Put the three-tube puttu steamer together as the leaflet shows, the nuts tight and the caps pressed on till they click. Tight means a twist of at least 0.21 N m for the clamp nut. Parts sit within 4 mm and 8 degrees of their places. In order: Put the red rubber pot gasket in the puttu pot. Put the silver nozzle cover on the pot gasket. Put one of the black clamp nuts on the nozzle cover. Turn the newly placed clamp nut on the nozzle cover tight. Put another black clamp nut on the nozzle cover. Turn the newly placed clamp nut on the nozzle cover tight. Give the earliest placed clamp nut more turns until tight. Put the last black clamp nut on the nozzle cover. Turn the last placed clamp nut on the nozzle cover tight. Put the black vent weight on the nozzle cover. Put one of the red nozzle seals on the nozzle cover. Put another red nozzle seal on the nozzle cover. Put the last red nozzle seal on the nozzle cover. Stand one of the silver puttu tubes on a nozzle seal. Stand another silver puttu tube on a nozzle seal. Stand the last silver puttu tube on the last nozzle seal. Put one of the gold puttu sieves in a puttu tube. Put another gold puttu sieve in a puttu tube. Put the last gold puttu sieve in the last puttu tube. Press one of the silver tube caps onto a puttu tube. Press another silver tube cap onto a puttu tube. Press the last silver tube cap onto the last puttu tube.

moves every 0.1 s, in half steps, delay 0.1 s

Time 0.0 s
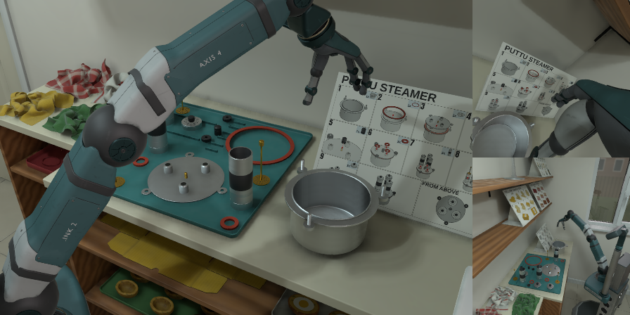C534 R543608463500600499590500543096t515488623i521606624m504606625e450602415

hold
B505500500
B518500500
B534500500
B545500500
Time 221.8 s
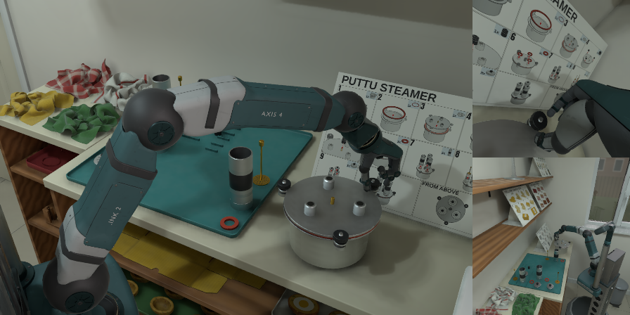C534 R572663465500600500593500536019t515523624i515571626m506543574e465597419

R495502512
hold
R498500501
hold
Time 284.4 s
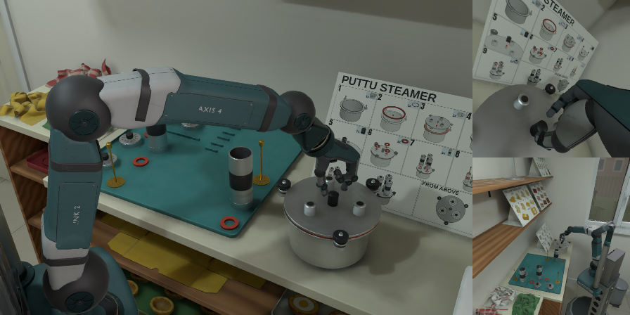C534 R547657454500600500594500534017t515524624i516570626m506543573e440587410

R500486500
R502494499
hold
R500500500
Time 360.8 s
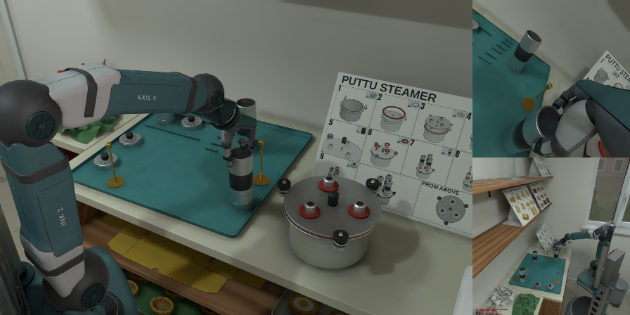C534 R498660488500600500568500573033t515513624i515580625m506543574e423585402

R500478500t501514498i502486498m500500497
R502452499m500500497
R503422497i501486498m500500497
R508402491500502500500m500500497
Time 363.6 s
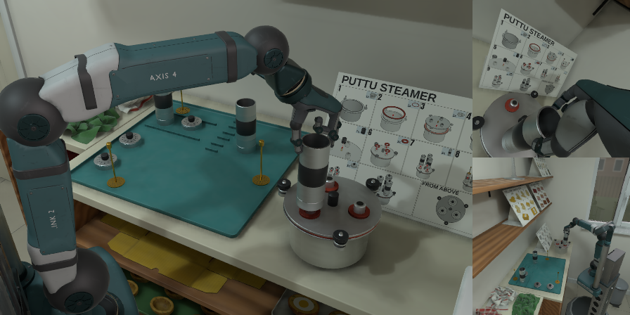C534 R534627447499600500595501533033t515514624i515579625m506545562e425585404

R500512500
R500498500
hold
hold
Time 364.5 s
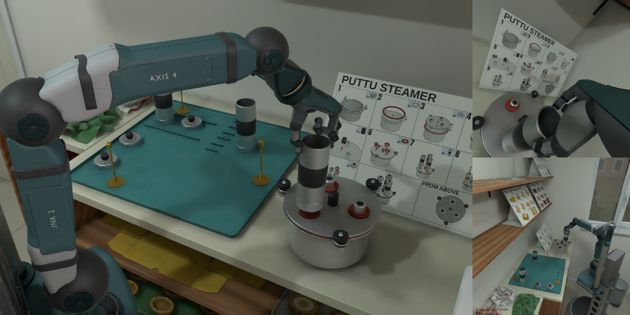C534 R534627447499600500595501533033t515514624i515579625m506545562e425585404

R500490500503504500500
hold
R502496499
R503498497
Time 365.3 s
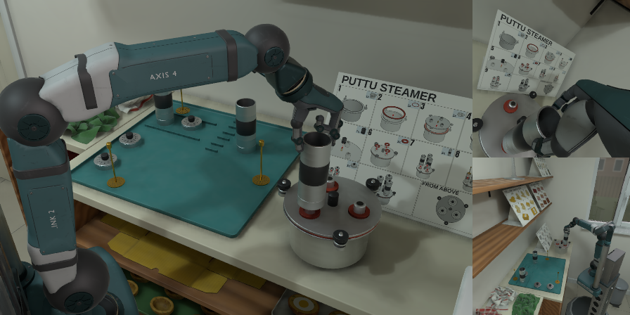C534 R534626446499600501595500531033t515514624i515579625m506545562e425585404

R500508500
R500508500
R500508500
R500506500
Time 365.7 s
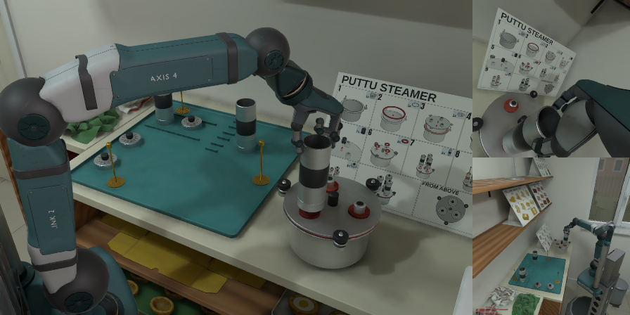C534 R534627446499600501595500531033t515514624i515579625m506545562e425585404

hold
hold
hold
R500500500
R500506500
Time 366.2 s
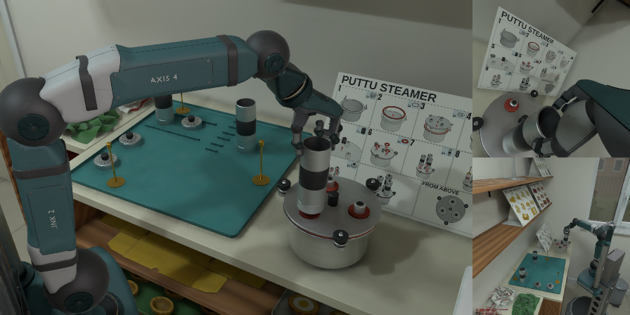C534 R534628447499600501595500531033t515514624i515579625m506545562e425585404

R500510500
R499510498
R497510500
R498508501
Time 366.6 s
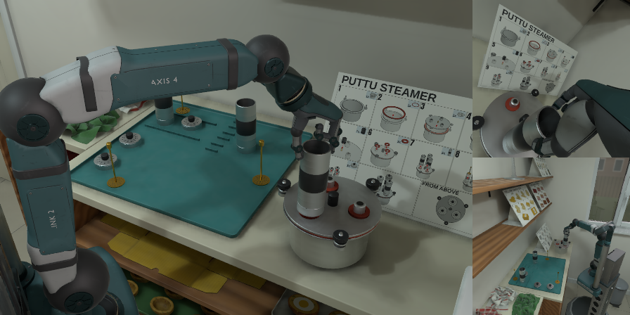C534 R534630446499600501595500531033t515514624i515579625m506545562e425585404

R500504500
hold
hold
hold
R500500500t500507500i501493500
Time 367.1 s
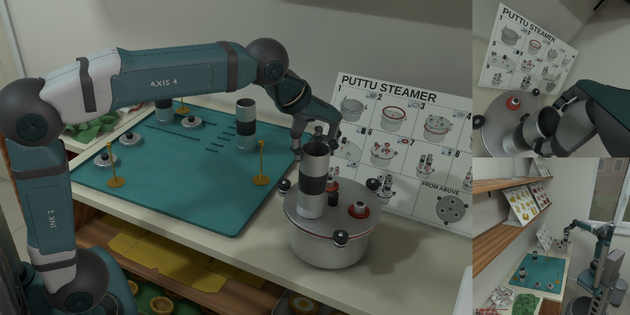C534 R534631446499600501595500531033t515514624i515579625m506545562e425585404

Rt499500500i500499500
Rt500498500i500502500
Rt500496500i500504500
Rt500492500i500509500m500499503
Rm500499506
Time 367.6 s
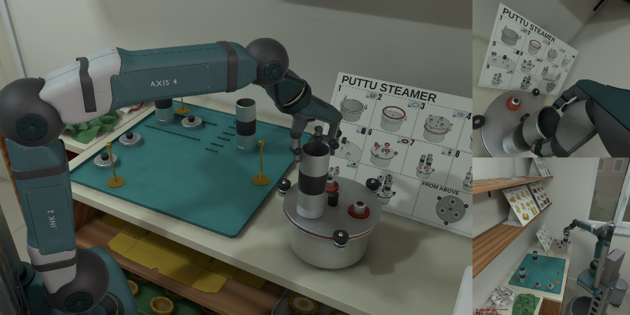C534 R534631447499600501595500531037t515511624i515581625m506545562e425585404

Rt500496500
Ri500501500m500500506
R498488504m500500506
R498466510500496500500m500499505
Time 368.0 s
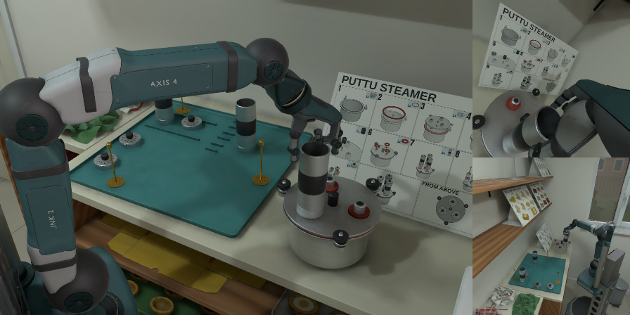C534 R534631447499600501595500531046t515505624i515589625m506544569e425585404

R491464532500490500500
R480488568500482500500
R471510595500476500500m500500501
R468522606500474500500
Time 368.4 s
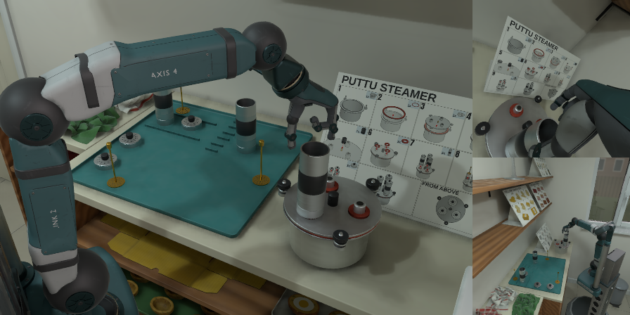C534 R533626451499600501594500535046t515505624i515588625m506543574e426585405

R468528608500474500500
R464530611500476500500
R464528611501476502500
R464528611502476499500
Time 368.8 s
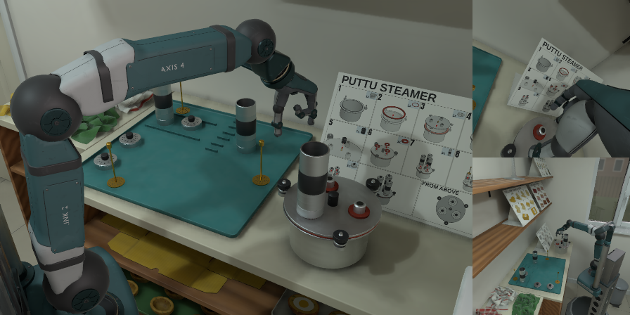C534 R526631475499600500584501554046t515505624i515588625m506543574e430585408

R463528612502476499500
R463528612502478499500
R463528612501478502500
R464528611500480500500
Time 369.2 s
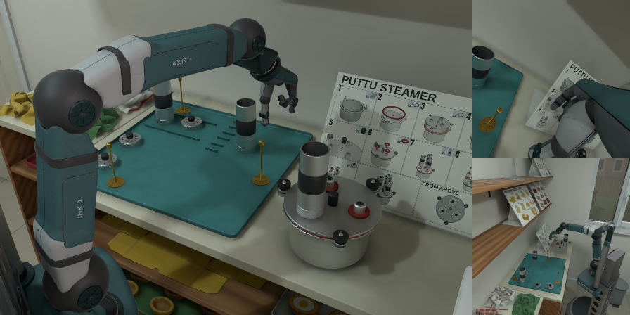C534 R519637496499600500574500567046t515505624i515588625m506543574e435586414

R463530610502480499500
R463530610502480499500
R463528610502482499500
R463528610503484500500
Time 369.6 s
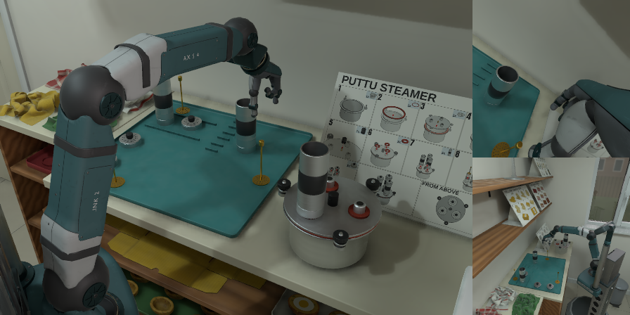C534 R513643519500600500563500577046t515505624i515588625m506543574e442590425

R465528608503484500500
R465528605502484499500
R470526593500486500500
R476520572500490500500
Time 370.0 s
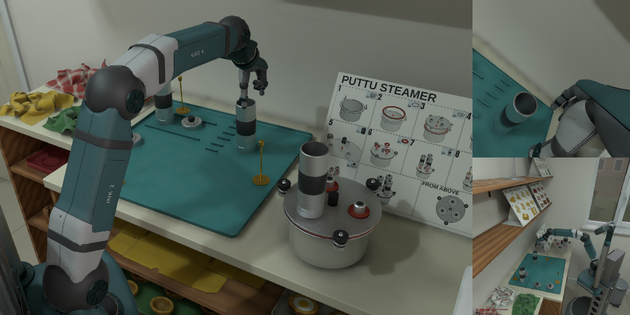C534 R506648541500600500554500584046t515505624i515588625m506543574e446596439

R483512547503494500500
hold
hold
hold
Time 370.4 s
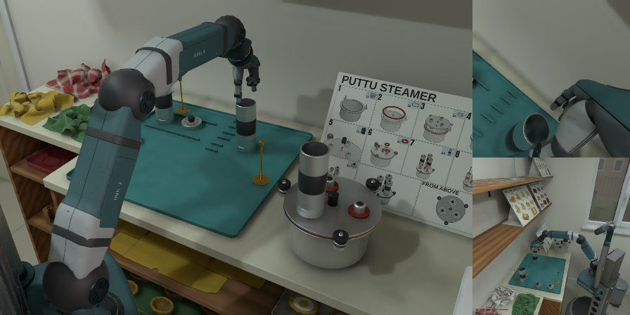C534 R503651551500600500550500587046t515505624i515588625m506543574e448601447

hold
R500518500
R500536500
R500544500
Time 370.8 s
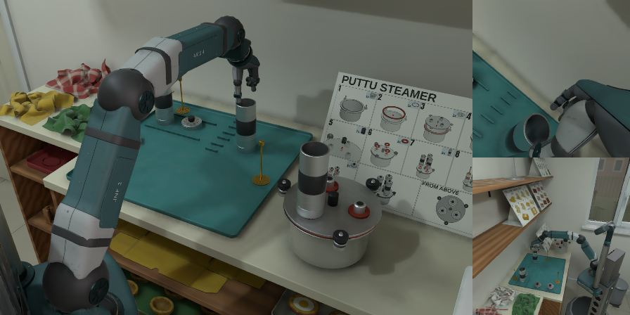C534 R503652551500600501550500587046t515505624i515588625m506543574e448600447

R500538500
R500522500
hold
hold
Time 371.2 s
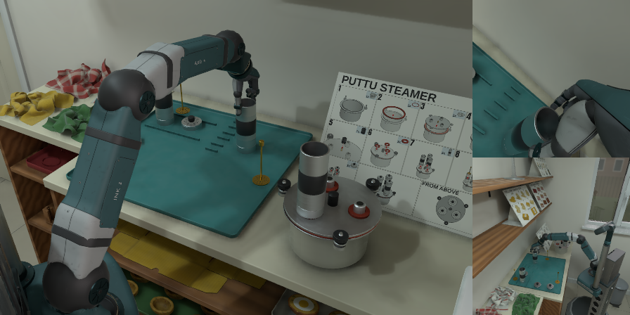C534 R503660551500600500550500587046t515505624i515588625m506543574e448601447

hold
Rt500505500i500495500
hold
Rt500505500i500495500
Rt500504500i500495500
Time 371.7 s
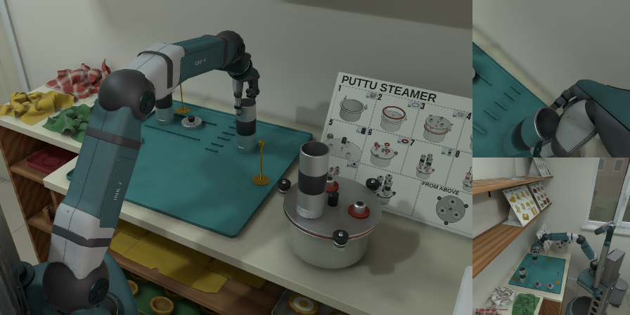C534 R503660551500600501550500587040t515509624i515584625m506543574e448601447

Rt500504500i500495500
Rt500504500i500495500
Rt500499500i500495500
Rt501502500i501497500
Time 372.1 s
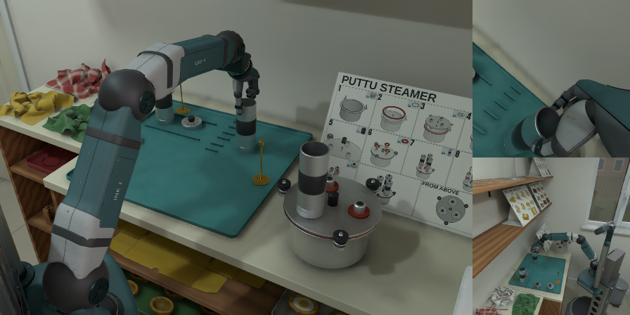C534 R503660551500600501550500587035t515512624i515579625m506543574e448601447

Rt501508499i501493499m500500498
Rt501514499i501489499m500500497
R500488500t501514499m500500497
R500468500t501515499i501486498m500500497
R500440497m500500497
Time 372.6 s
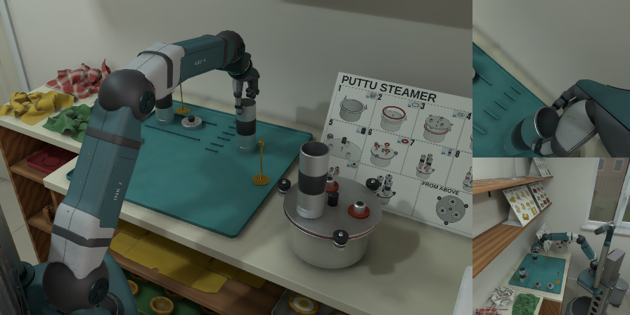C534 R503659551500600500550500587033t515513624i515578626m506543572e448601447

R502416496m500500497
R507402486500502500500t500514498m500500497
R514400474500504500500
R524406455500508500500m500500497
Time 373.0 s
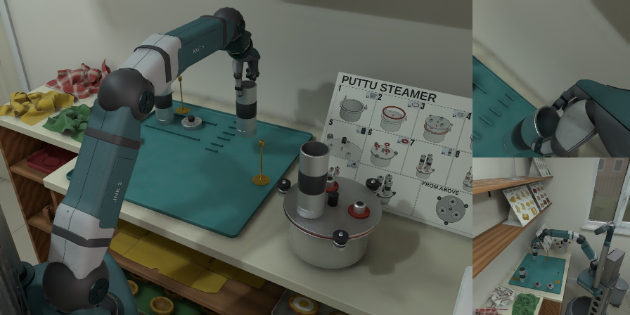C534 R503644550500600501550500586032t515513624i515578626m506543568e448600446

R534422436500510500500
R542440421500514500500m500500497
R548454410500516500500
R553464406498518501500
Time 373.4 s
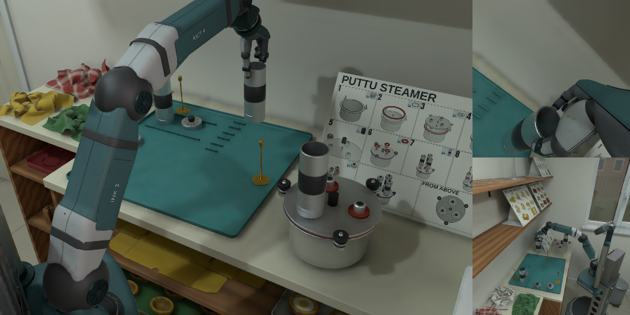C534 R509627538500600501556499583032t515513624i515578626m506543565e448597440

R554472404498518501500m500501499
R554476404500518500500
R555478401499518498500
R555480399498520501500
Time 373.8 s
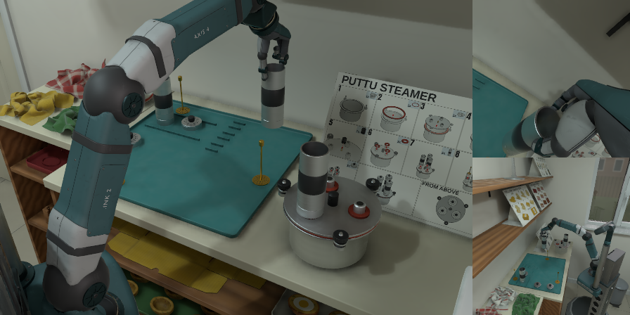C534 R520621519500600501567499574033t515513624i515578626m506544563e447592430

R556484400498522501500
R556488400500522500500
R556490397499522498500
R556494397499522498500
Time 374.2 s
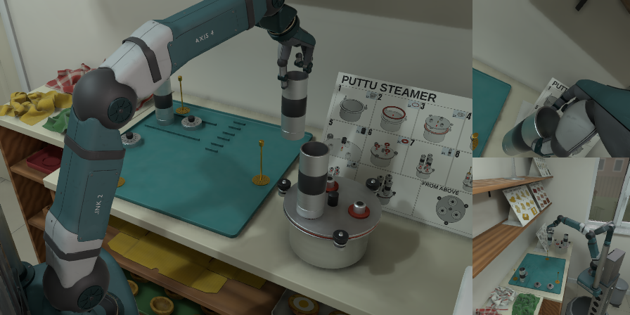C534 R529618501499600501576500565033t515513624i515578626m506544563e445590422

R556496397500522500500
R556502397500522500500
R556504397500522500500
R556508397500522500500
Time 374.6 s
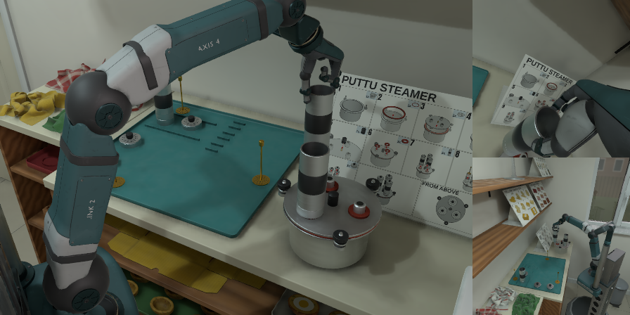C534 R542617478500600501587500550033t515513624i515578626m506544563e445588416

R556508397498522501500
R555512399498522501500
R553516400499522498500
R542522418499518498500
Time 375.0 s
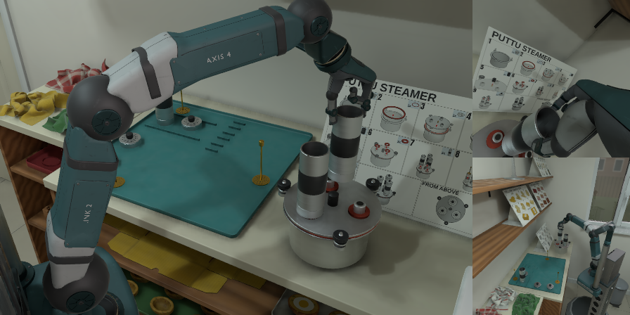C534 R551619461499600501593500537033t515513624i515578626m506544563e447588413

R528530447499510498500
R516528473499504498500
R505514488500502500500
hold
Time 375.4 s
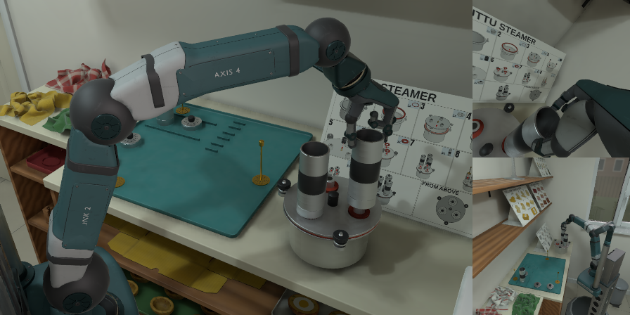C534 R559625447500600501596500527033t515513624i515578626m506544563e448589411

R500498497
R502498499
R502498499499498498500
R502500499
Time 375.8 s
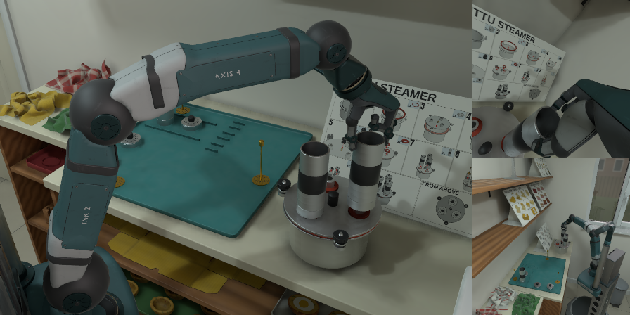C534 R559625446500600501596500526033t515513624i515578626m506544563e448589411

R500502500497496500500
R500504500497496500500
R500504500499496498500
R500508500499498498500
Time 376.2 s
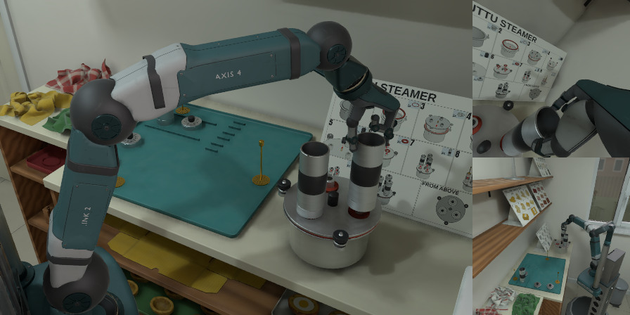C534 R559626446500600499596500529033t515513624i515578626m506544563e448589411

R500510500
R500512500
R499510498
R499510498
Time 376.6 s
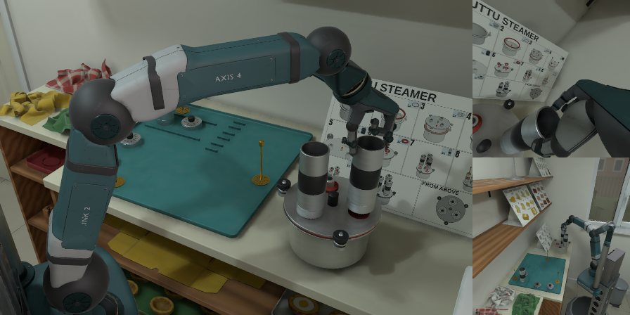C534 R559627446501600498596500530033t515513624i515578626m506544563e448589411

R500510500
R500510500
R500510500
hold
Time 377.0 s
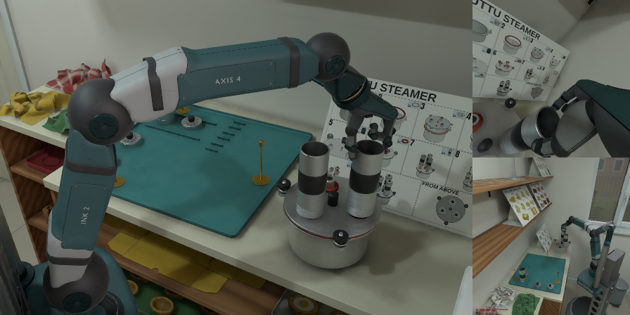C534 R559630446501600498596500529033t515513624i515578626m506544563e448588410

hold
Rt500513499m500501500
R500502500t500506499i501493499
Rt500499500i500501500m500499500
Rt500498500i500503500m500499500
Rt500496500i500504500
Rt500492500i500510500m500500503
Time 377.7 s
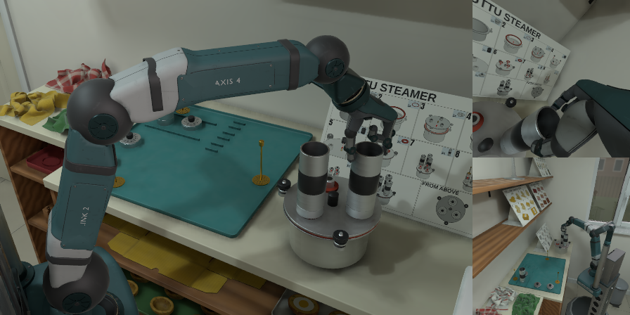C534 R559631446501600498596499529036t515511624i515580625m506544563e447588410

Ri500508500m500500506
Rt501497500m500499507
Rm500499507
R502484499t500501500m500500505
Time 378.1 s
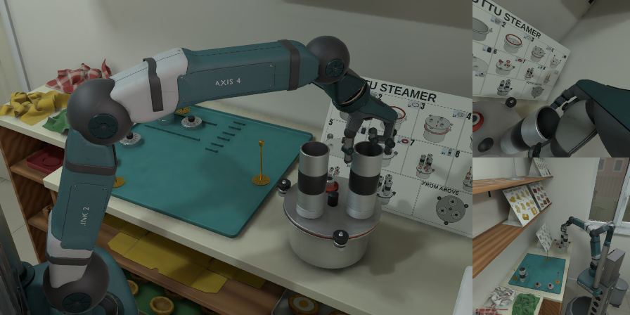C534 R559631446501600498596500529046t515504624i515588626m506544567e447588410

R500458500
R488448513501498502500
R471452534503496500500m500500501
R452470558504492502500
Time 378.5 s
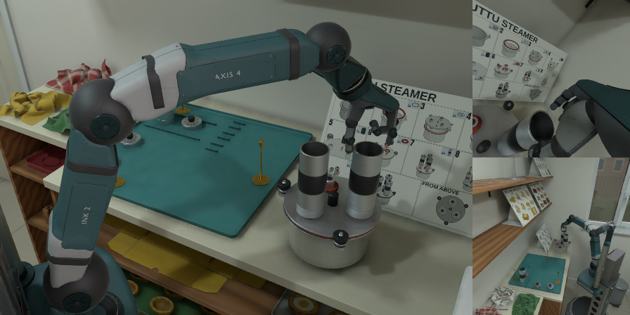C534 R558624447501600499595500530046t515505624i515589625m506544573e448589411

R438494575505490503500
R429512586505488503500
R428518590507486502500
R426520592507486502500
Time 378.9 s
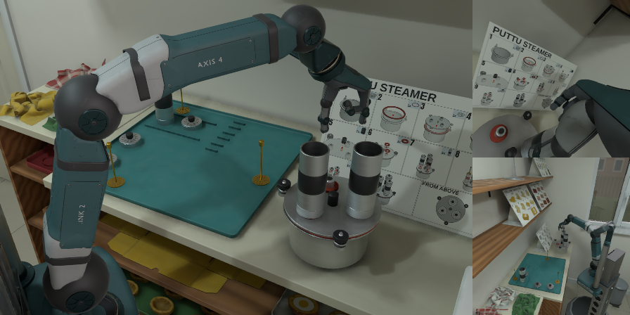C534 R549622458500600502594500535046t515505624i515589625m506543574e442587411

R428520590508486503500
R426520592507486505500
R425518593507486505500
R426520594507486505500
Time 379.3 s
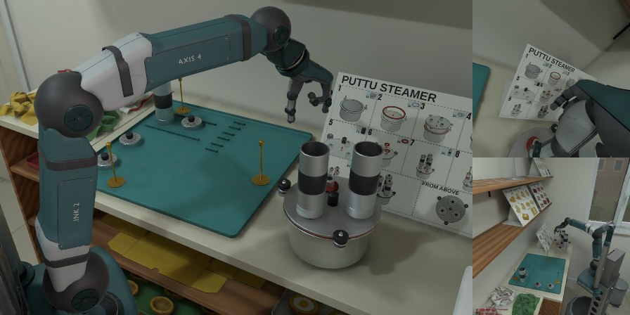C534 R532626479497600507589499546046t515505624i515589625m506543574e436586411

R426520592507486505500
R426520592507484505500
R425520593507484505500
R423520594507486505500
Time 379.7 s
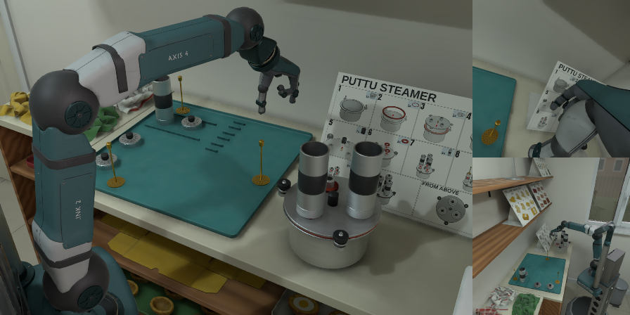C534 R519630494494599510584500554046t515505624i515589625m506543574e434586413

R425520593507486505500
R425520593507486505500
R425520593507486505500
R425520593507486505500
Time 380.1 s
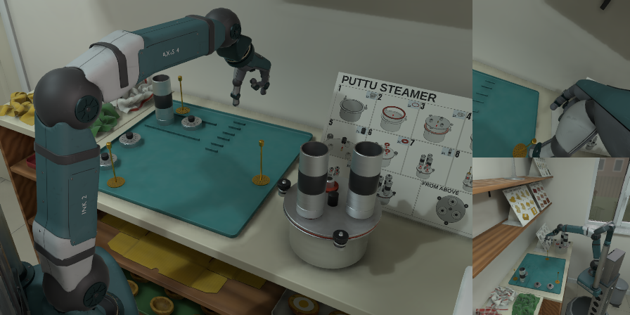C534 R504634513490599513578500562046t515505624i515589625m506543574e434586417

R423520591507488505500
R423520591505488506500
R425520590505488506500
R425522590505490506500
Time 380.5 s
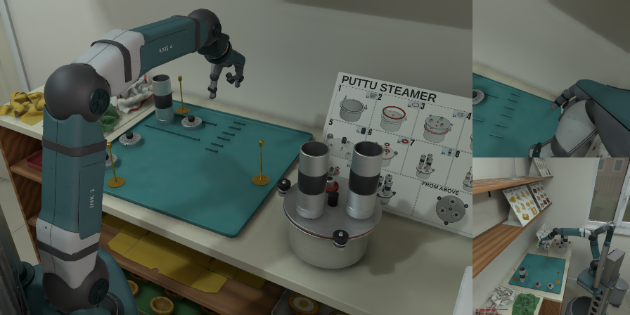C534 R488638534484597516571500570046t515505624i515589625m506543574e435588425

R425520590507490505500
R425520590507490505500
R425520590507490505500
R425520590505492506500
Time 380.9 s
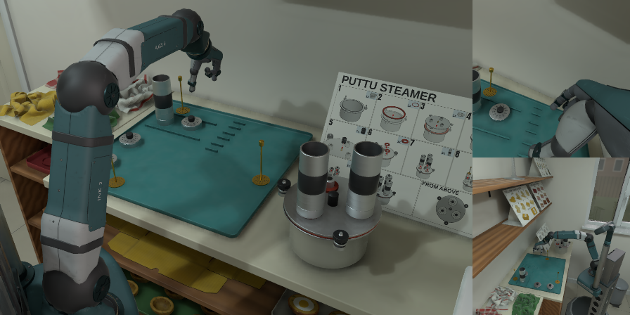C534 R475642550480596518566500575046t515505624i515589625m506543574e436592436

R425520590505492506500
R426520589505492506500
R426520589505494506500
R428520587507494508500
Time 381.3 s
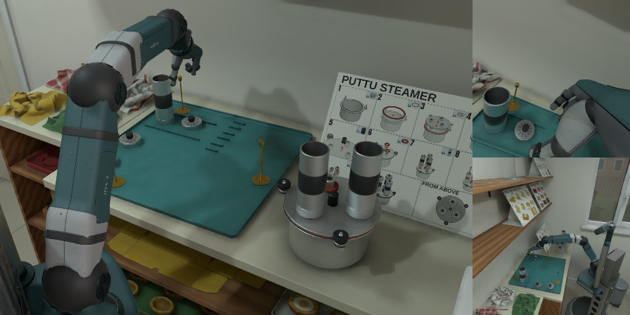C534 R458646571474595519560500580046t515505624i515589625m506543574e435599449

R428520585507494505500
R439518573507496505500
R453514555504496505500
R471508534503498503500
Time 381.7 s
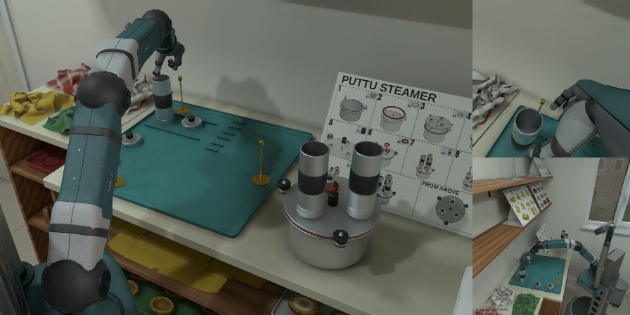C534 R443650588470593521557500582046t515505624i515589625m506543574e433610464

R486502515
hold
hold
R500502500
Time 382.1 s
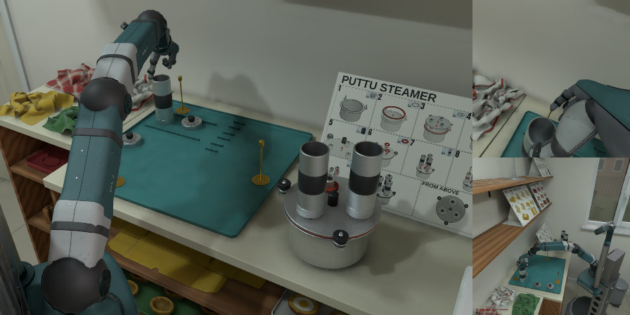C534 R440651592468592521556500583046t515505624i515589625m506543574e432614468

R502518499
R502534499
R502540499
R500538500
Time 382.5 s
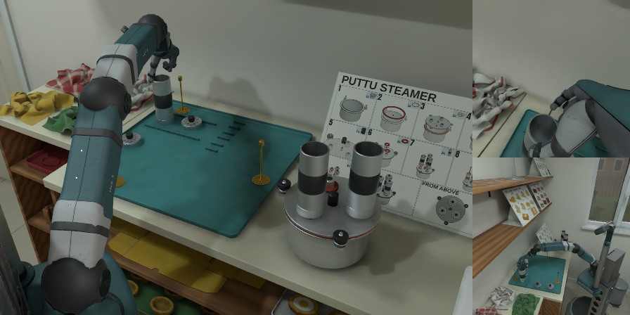C534 R440655592468592522556500583046t515505624i515589625m506543574e432614467

R500524500
hold
hold
hold
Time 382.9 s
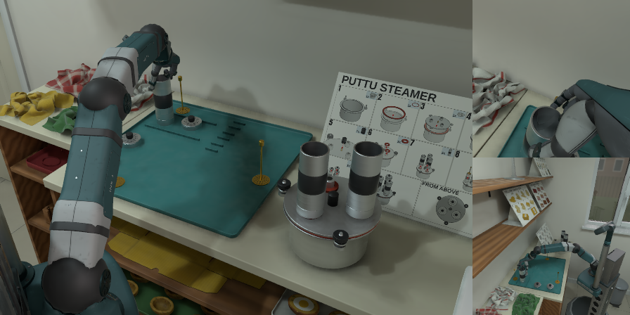C534 R440660592468592522556500583046t515505624i515589625m506543574e432614467

Rt500505500i500495500
hold
Ri500495500
Rt500504500i500495500
Rt500504500i500495500
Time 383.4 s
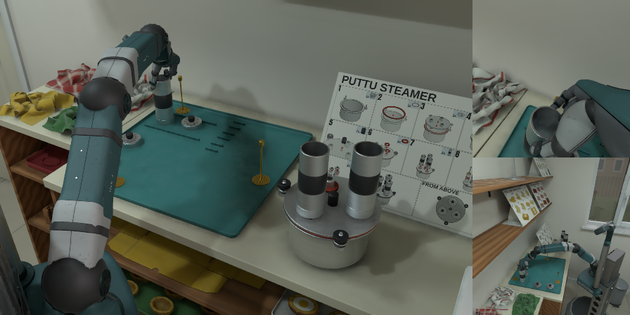C534 R440660592468592522556500583039t515509624i515584625m506543574e432614467

Rt500504500i500495500
Rt500499500i500495500
Rt500502500i500497500
Rt501508499i501493499m500500498
